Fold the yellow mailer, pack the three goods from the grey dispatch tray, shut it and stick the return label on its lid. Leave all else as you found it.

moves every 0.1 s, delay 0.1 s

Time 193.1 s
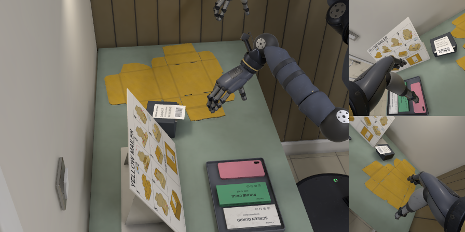C541 R560733671500600500405500468096t515488623i521606624m504606625r487607622l472604602e655685714 L545745555500600500595500532096t515512623i521394624m504394625r487393622l472396602e614721500

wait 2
R497500500
R494500501501499501500
R489500502501498502500e491510504 L500500500
R485500502501497503500e487517506
R481500502501497504500e483520506
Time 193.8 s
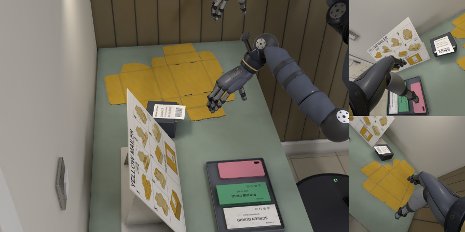C541 R555733672498600501406498466096t515488623i521606624m504606625r487607622l472604602e651689716 L545745555500600500595500532096t515512623i521394624m504394625r487393622l472396602e614721500

R477500502502497505500e480523506
R473501502502497505500e476525505
R469502501502497506500e472528503
R466503501502497506500e470531501
R464504500502498506500e467534498
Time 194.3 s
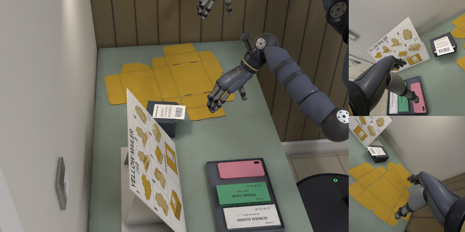C541 R542733673489599504408491461096t515488623i521606624m504606625r487607622l472604602e640700718 L545745555500600500595500532096t515512623i521394624m504394625r487393622l472396602e614721500

R463507498502498505500e464536494
R461509496502499505500
R461511494502499504500
R461513490502499503500
R462516487502500502500
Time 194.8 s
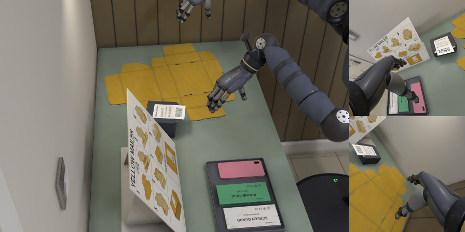C541 R521738672481598506410485458096t515488623i521606624m504606625r487607622l472604602e621720714 L545745555500600500595500532096t515512623i521394624m504394625r487393622l472396602e614721500

R463519483e463533472
R465522479502500500500e464533467
R469524475502500499500e465531463
R472525471502500497500e468528460
R476525468502500496500e471524459
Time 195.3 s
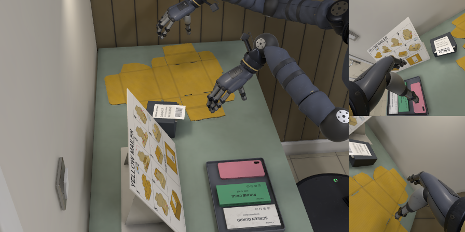C541 R503749661482598508410487458096t515488623i521606624m504606625r487607622l472604602e600737697 L545745555500600500595500532096t515512623i521394624m504394625r487393622l472396602e614721500

R480526465503499495500e474521457
R484525463503498495500e478518457
R488524462503498495500e482515459
R492522462503498495500e485512461
R496520464503497494500e488510463
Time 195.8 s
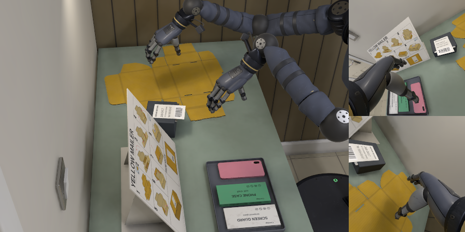C541 R493764641493599513411499455096t515488623i521606624m504606625r487607622l472604602e585749671 L545745555500600500595500532096t515512623i521394624m504394625r487393622l472396602e614721500

R498517467502497495500e490508466
R499514470502498496500e492506470
R501512474502498496500e494504475
R502509479502498497500e495502481
R502506485502498498500e497502486
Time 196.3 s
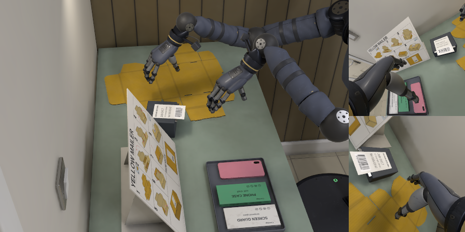C541 R493771627500599516413508451096t515488623i521606624m504606625r487607622l472604602e582752658 L545745555500600500595500532096t515512623i521394624m504394625r487393622l472396602e614721500

R501504491
R500502497500500499500
R500500499
hold
hold
hold
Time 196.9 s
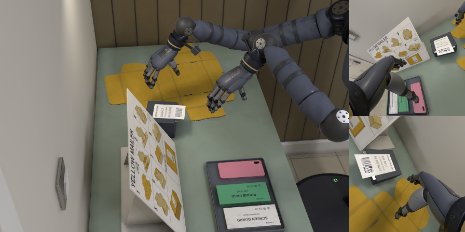C541 R494773623502598517414511450096t515488623i521606624m504606625r487607622l472604602e581752654 L545745555500600500595500532096t515512623i521394624m504394625r487393622l472396602e614721500

B501500494
B504500481
R500500502 L500500501 B508500465
B511500451
R499502503 L498501503 B513499440
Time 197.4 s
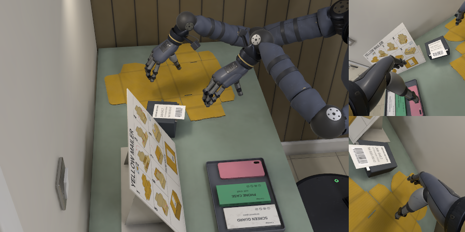C541 R494772636503598517411511456096t515488623i521606624m504606625r487607622l472604602e583752659 L541745564500600500597500525096t515512623i521394624m504394625r487393622l472396602e608721504

R500501502 B514499432
R501499502 B515499428
L501499501 B515499428
B515499430
B514499437
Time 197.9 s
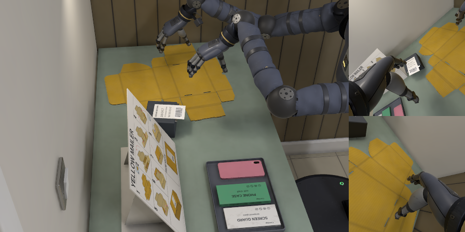C541 R505773683508598516403511480096t515488623i521606624m504606625r487607622l472604602e596752681 L532745602500600500600500500096t515512623i521394624m504394625r487393622l472396602e581721525

R500500499 B512499447
L501500498 B509500460
R500499497 L501499497 B505500475
hold
R500498497 L500499497
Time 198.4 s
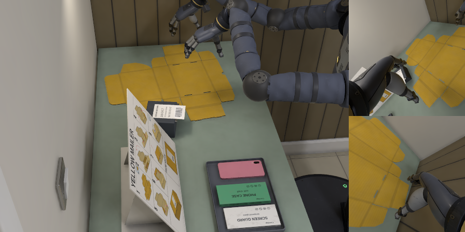C541 R516773709510599514401511496096t515488623i521606624m504606625r487607622l472604602e608752695 L531745625500600500599500484096t515512623i521394624m504394625r487393622l472396602e566721544

hold
hold
hold
hold
hold
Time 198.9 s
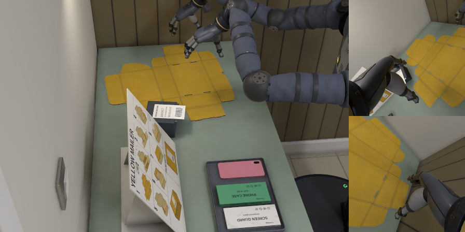C541 R516773708510599514401511495096t515488623i521606624m504606625r487607622l472604602e608752695 L531745624500600500599500485096t515512623i521394624m504394625r487393622l472396602e566721544

R499501500 L498503499500501501500
R494508501503501500500 L486521498500507503500
R489516503506502501500 L473541497499513505500
R486521503507502501500 L465552496499516506500
R485521504507502500500 L464554495500516507500
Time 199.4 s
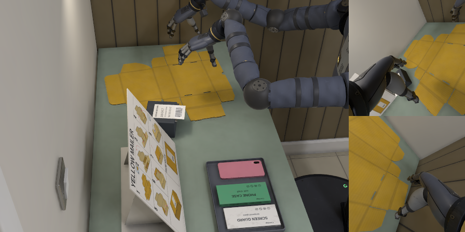C541 R513777709509598519401510498096t515488623i521606624m504606625r487607622l472604602e607752694 L523756623495600499596504472096t515512623i521394624m504394625r487393622l472396602e566726540

R485520504507502501500 L466553495500516508500e504525486
R486520504508502501500 L466553496499517508500e505522490
R487521504508502501500 L465552496499517508500e505521496
R487519504507502501500 L468549496500515507500
R491511502 L480531496500509505500
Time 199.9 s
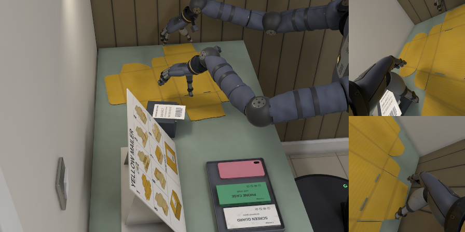C541 R506788712510594532401510503096t515488623i521606624m504606625r487607622l472604602e603752688 L504784622483598501582515445096t515512623i521394624m504394625r487393622l472396602e569739535

R497503500502501501500 L493512498
L499500500501501501500
hold
L500500500
hold
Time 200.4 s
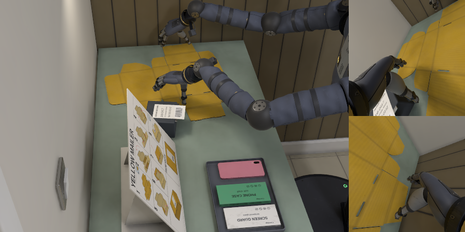C541 R504790713510593534400509504096t515488623i521606624m504606625r487607622l472604602e601752687 L501789621480598503578518440096t515512623i521394624m504394625r487393622l472396602e570743535

hold
R497511500 L497511500
R494522499 L494521499
R494524498 L494524500
R497518499 L496518500
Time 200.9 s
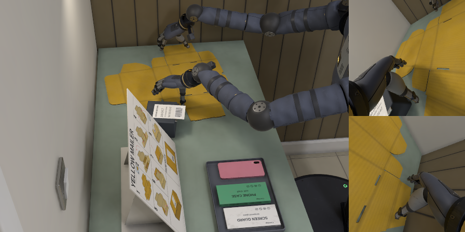C541 R502796712510594534400509504096t515488623i521606624m504606625r487607622l472604602e600751685 L499795621480598502578517441096t515512623i521394624m504394625r487393622l472396602e570745537

R500514499 L499514501
R501511499 L500511501
R500507499 L500508500
hold
Lt502500500
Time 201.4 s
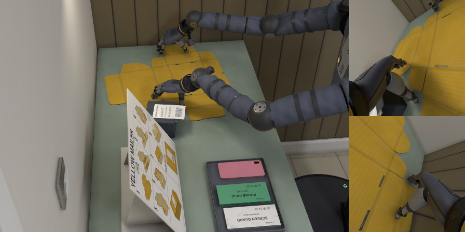C541 R502800712508594534400507504096t515488623i519606624m504606625r487607622l472604602e600752683 L499799622480598502578517440096t513512623i521394624m504394625r487393622l472396602e571747539

Ri502500500
R501505500 L500506500t503500500
R506502496i503500500 L503504505
R513498491 L507500511t504500500
R520498494499501498500i503498501 L512499512501501501500
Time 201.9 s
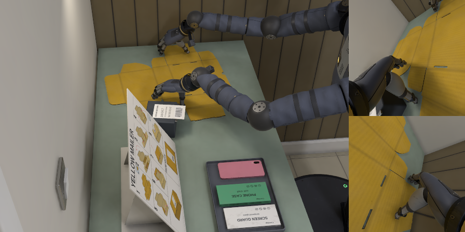C541 R503800710508594534400507504096t515488623i520608623m504606625r487607622l472604602e601754684 L499799623481598502578517440096t512513622i521394624m504394625r487393622l472396602e571747540

R525499500500502499500i502498501 L516499508501502501500t505499501e500501494
R527499502500503499500 L518500503500503501500
R527500501i500497501 L520500502
R528500501500502499500 L522501501500502500500t502499500
R530501500500502499500 L524501500501502500500
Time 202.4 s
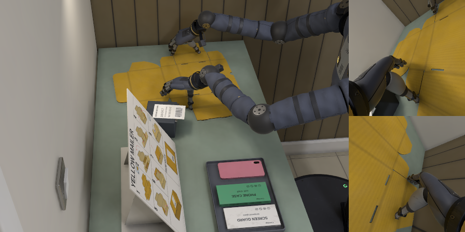C541 R516800710510593534401508508096t515488623i522606624m504606625r487607622l472604602e613764691 L508799626480598503576517437096t516512623i521394624m504394625r487393622l472396602e571748537

R533500499499502499500i500498501 L527500499501502500500
R534500498499502499500i500498501 L529501498
R534500497500502499500i499498501 L529501497500501500500t501501500
R535501496500502499500 L530501496500502500500e503503486
R535501494500502499500 L530501494500502500500t501501499
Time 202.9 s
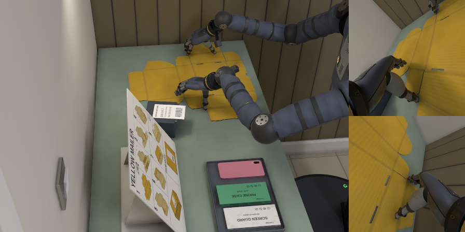C541 R534800709511594533401508511096t515488623i521605624m504606625r487607622l472604602e627771697 L523799625480598504574518435096t516512623i521394624m504394625r487393622l472396602e573752530

R536501492 L531501493500502500500t501500499
R535501491500501499500 L531501491
R534500490499502499500 L531501490500501499500t501500500
R533500488e526503508 L530501489t501499500
R532500486500501499500i501500500e525502508 L528501487500501500500t502498501
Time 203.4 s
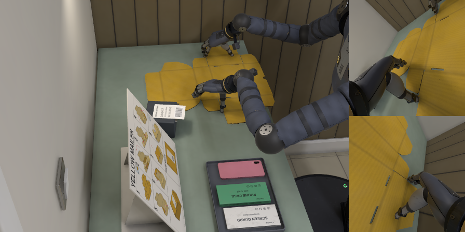C541 R553800704512594533401508514096t515488623i521604625m504606625r487607622l472604602e643776702 L539799620480598505572518433096t516510623i521394624m504394625r487393622l472396602e576754522

R531501485500501499500 L527501485499502500500
R529501484500501499500i501501500 L526502484t502499500e506501483
R526501483500501499500 L523502483500501500500e506500482
R523501483500501499500i501501500 L521502483
R520501483 L518502483
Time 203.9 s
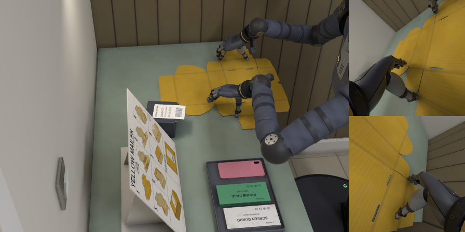C541 R569800695513594533402508516096t515488623i521607624m504606625r487607622l472604602e657777704 L554799611480598505570518431096t517506623i521394624m504394625r487393622l472396602e580756511

R517500483 L516502483
R513501482i501498501 L512502482500501500500t500502500
R509498484 L508499483
R501484489 L499486485
R494472495i502499500 L492472487t499502500
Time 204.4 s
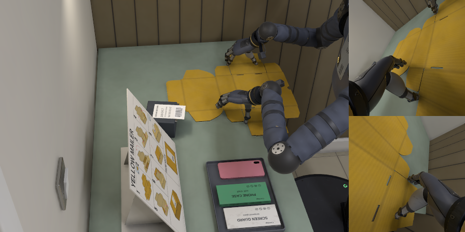C541 R575799687514594533402508516096t515488623i521606624m504606625r487607622l472604602e659779703 L560798603480598505570518431096t517507623i521394624m504394625r487393622l472396602e583756503

R493477499i500501500 L492477492t498504500
R497491500500501500500 L497491498
Lt499503500
hold
hold
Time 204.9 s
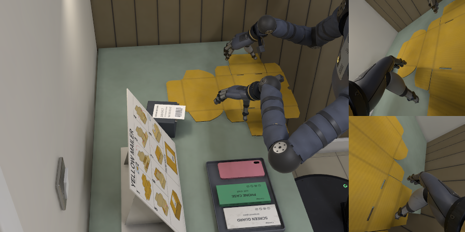C541 R573791686514594533402508517096t515488623i522606624m504606625r487607622l472604602e653778702 L557791601480598505570518431096t515512623i521394624m504394625r487393622l472396602e582752500

R500501500 L500501500e499496500
Re503496500 Le500494500
Re505493500 Le502494500
Re506491499 Le503495500
Re508488498 Le504493500
Re509486498 Le505491500
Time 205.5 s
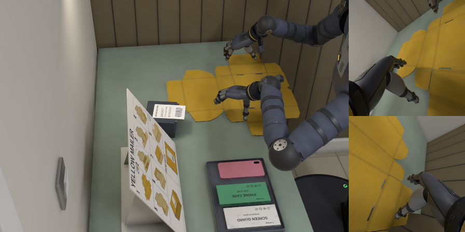C541 R573791686514594533402509517096t515488623i522606624m504606625r487607622l472604602e655776702 L557791601480598505570518431096t515512623i521394624m504394625r487393622l472396602e582749500

R500501500e509485497 L500501500e505490500
Re509484497 Le505490500
Re509483497 Le505489501
Re508483497 Le506489501
Re508483496 Le506489501
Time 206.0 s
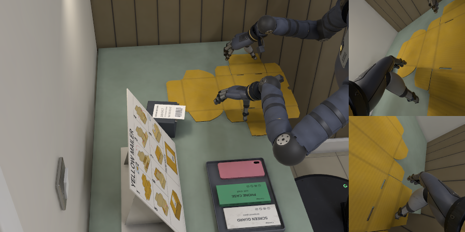C541 R573792686514594533402509517096t515488623i522606624m504606625r487607622l472604602e659767701 L557791601480598505570518431096t515512623i521394624m504394625r487393622l472396602e585744500

Re507483496 Le505488501
Re506484497 Le505489502
Re505486497 L500499500e504491501
R500499500e504488497 Le504492501
Re503490498 Le503493501
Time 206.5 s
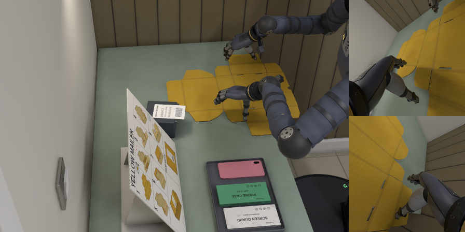C541 R573792686514593533402509517096t515488623i522606624m504606625r487607622l472604602e663759699 L557791601480598505570518431096t515512623i521394624m504394625r487393622l472396602e588738501

hold
hold
R500499500
hold
hold
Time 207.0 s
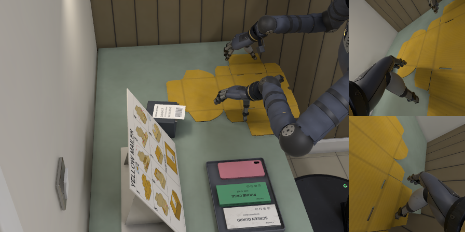C541 R573792686514594533402509517096t515488623i522606624m504606625r487607622l472604602e663756698 L557791601480598505570518431096t515512623i521394624m504394625r487393622l472396602e588736501

hold
hold
R498500500 L498499500 B498500500
R495500500 L496499499 B496500499
R494499500 L495499500 B494500498
R493499500 L493500500 B493500498
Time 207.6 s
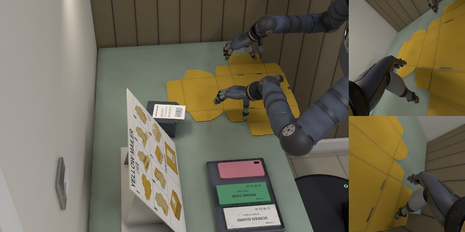C541 R573791686514594533402508517096t515488623i522606624m504606625r487607622l472604602e663757698 L557791601480598505570518430096t515512623i521394624m504394625r487393622l472396602e589736501

R491500500500499500500 L491500501500499500500 B491500498
R488500500 L489500500 B490500498
R486500500 L488499500 B488500497
R485499500 L486499500 B487500496
R484500500 L486499500 B486500496
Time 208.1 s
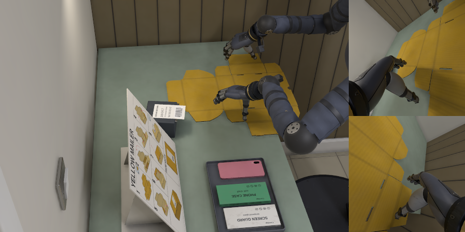C541 R573791687514593533402509518096t515488623i522606624m504606625r487607622l472604602e664757695 L557791602480598505569518430096t515512623i521394624m504394625r487393622l472396602e592735502

R483500500500499500500 L485500500500499500500 B485500496
R482500500 L484500499e496494504 B484500496
R481499500500499500500 L483500499500499500500e495493504 B483500496
R481499499 L483499499 B483500496
R481500499500499501500 L484500499500499500500 B483500496
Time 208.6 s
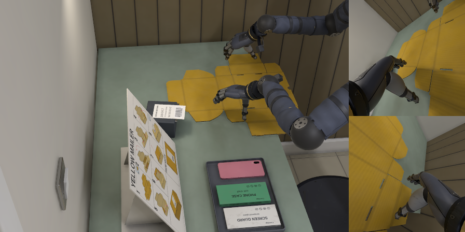C541 R573791687515593532402509518096t515488623i522606624m504606625r487607622l472604602e665757692 L557791602480598505570517430096t515512623i521394624m504394625r487393622l472396602e596732504

R481500500 L483499499 B484500496
R481500500500499500500 L483500499500499500500 B484500496
R482499500 L484500499 B485500495
R483499499500499500500 L486500499 B486500496
R484500499 L487499499500499501500 B487500496
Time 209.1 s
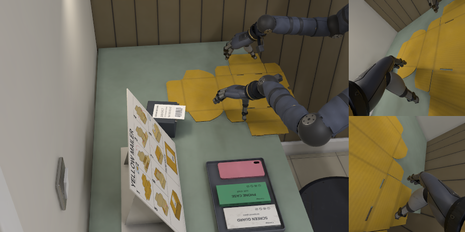C541 R573791687515593532402509518096t515488623i522606624m504606625r487607622l472604602e667756688 L556791602481598505569517430096t515512623i521394624m504394625r487393622l472396602e601731505

R485500498500499500500 L487500498 B488500497
R487500498 L489500499500499500500 B489500497
R489500499500499501500 L490500499 B490500497
R490500499 L493499499 B492500498
R493500499 L494500498 B494500498
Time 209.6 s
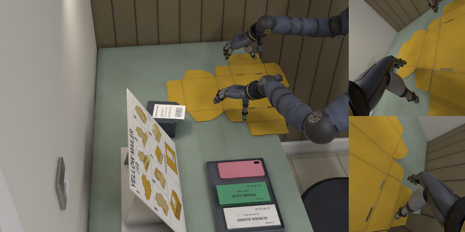C541 R573791687514594533402509517096t515488623i522606624m504606625r487607622l472604602e667755685 L557791602480598505570517430096t515512623i521394624m504394625r487393622l472396602e605730507

R495500499 L496500498500499500500
R496499499500499500500 L498501498 B498500499
L499500499
R499500499 L500500498
L500499499
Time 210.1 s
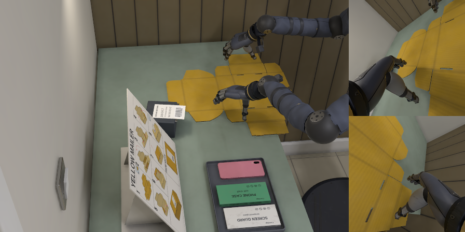C541 R573791686514594533402509517096t515488623i522606624m504606625r487607622l472604602e667755684 L557791601480598505570517431096t515512623i521394624m504394625r487393622l472396602e607729507

hold
hold
R507500478495492500500 L509496481494505493500
R514501456490484501500 L518492463488509486500
R517500446488480502500 L520490456485511483500
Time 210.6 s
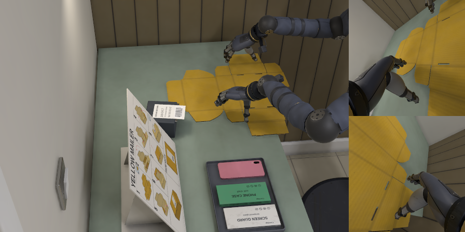C541 R574792680511595529401509509096t515488623i521606624m504606625r487607622l472604602e668755684 L559790596487599500568509427096t515512623i521394624m504394625r487393622l472396602e606727505

R517500446487480501500 L517492461486513483500
R516502447487480501500 L506495471491517490500
R516503448487480501500 L496498480498522498500
R516502447487480501500 L489501486502524502500
R515501450488482501500 L484502491504523504500
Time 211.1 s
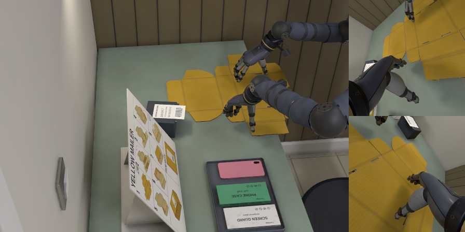C541 R582793651501600509404504471096t515488623i521606624m504606625r487607622l472604602e677760682 L563788579499599485542487410096t515512623i521394624m504394625r487393622l472396602e605713496

R509501468492489500500 L488501496503514503500
R503500489 L495501499501505502500
R500500500499499500500
hold
L501499500500500500500
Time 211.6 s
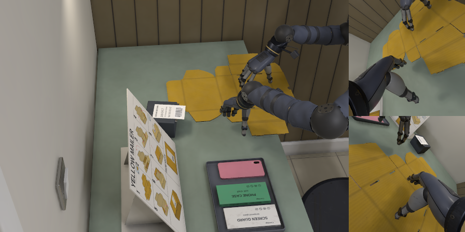C541 R585793640500600500410500457096t515488623i521606624m504606625r487607622l472604602e678761681 L559788578493599489526491404096t515512623i521394624m504394625r487393622l472396602e605713495

hold
Lt517495501i501493497m500497500
L500500500t546463498i502480490m500484497r499492498l499498499
Lt559432481i504471482m500471491r498479491l496494496
Lt540410461i505469476m500462482r496474486l492488490
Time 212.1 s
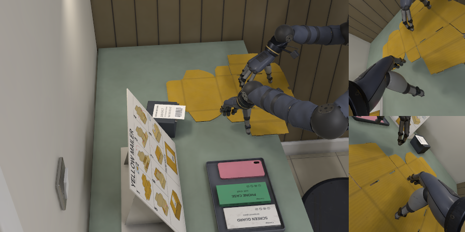C541 R585793640500600500409500458096t515488623i521606624m504606625r487607622l472604602e678761681 L559788578493599489526491404096t547495624i522383619m504384624r487389621l471395602e605713495

Lt499416454m500470481r496473481l490486487
Lr497483486l492487486
Lt480475485m501493493r498489489l495491490
Lt491491494i500496495
Lt495496497
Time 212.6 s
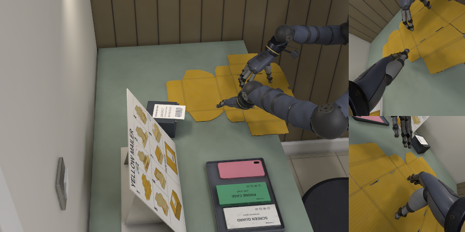C541 R585793640500600500409500458096t515488623i521606624m504606625r487607622l472604602e678761681 L559788578493599489526491404030t560399576i526360602m504347603r482357599l461380589e605713495

Lt497498499e503507499
Lm500500499e507518499
Li501497496e509522499
Le509522500
L500500500e510523501
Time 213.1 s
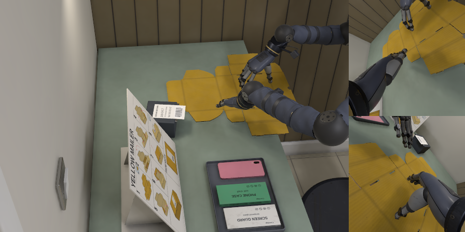C541 R585793640500600500409500458096t515488623i521606624m504606625r487607622l472604602e678761681 L559788578493599489526491404028t556396574i526359601m505347602r482355597l461380588e608719494

Le511524503
Le511524505
Le511524506
Le511524507
Le508517506
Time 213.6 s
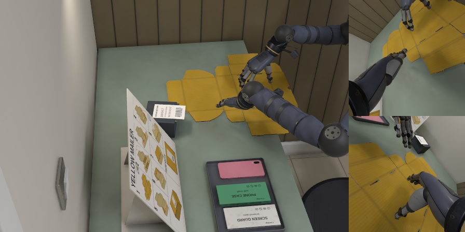C541 R585793640500600500409500458096t515488623i521606624m504606625r487607622l472604602e678761681 L559788578494599490526492404028t556396574i527359601m505347601r482355597l461380588e615734497

hold
hold
R502511491500495501500 L499520490510505499500
R503522484499491501500 L497540480521510498500
R503523486500493501500 L495549473525511498500m500500501
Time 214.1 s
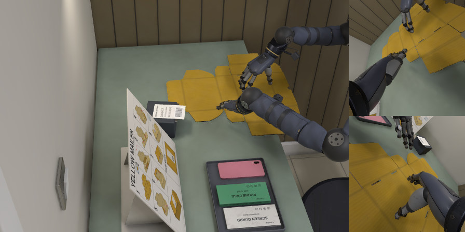C541 R586796638499600500412499453096t515488623i521606624m504606625r487607622l472604602e679761681 L559794576495600499521500402028t556396574i527359601m505347601r482355597l461380588e617737496

R501516494 L494545476524509499500
R502508500499500506500 L497533487516506500500
R504503502498500513500 L500519498506502501500
R506500502498500517500 L500510503
R506501502499500517500 L500509503
